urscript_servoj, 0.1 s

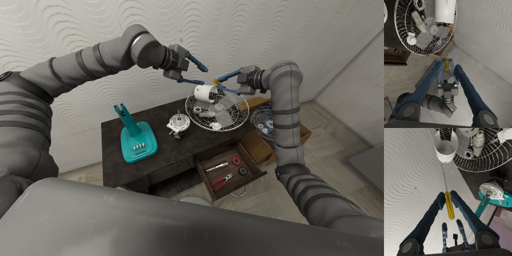R joints 37 14 -17 110 83 -100 -37, 616 -37 581, 51 69 -52, -73 2 -69, 14. L joints 83 49 -73 120 -126 61 122, 568 51 641, 52 -61 -59, 65 -17 75, 35. Camera 92 12 942, 57 9 -81, 16 -99 0
servoj([0.6500, 0.2412, -0.2914, 1.9238, 1.4403, -1.7377, -0.6392]) # right
rq_move(227) # right
servoj([1.4427, 0.8601, -1.2735, 2.1024, -2.2052, 1.0705, 2.1357]) # left
rq_move(184) # left

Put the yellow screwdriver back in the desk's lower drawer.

servoj([0.6169, 0.3671, -0.2975, 1.9534, 1.6374, -1.8322, -0.9183]) # right
rq_move(254) # right
servoj([1.3794, 1.0685, -1.2824, 2.1666, -1.9803, 0.9011, 1.6570]) # left
rq_move(101) # left
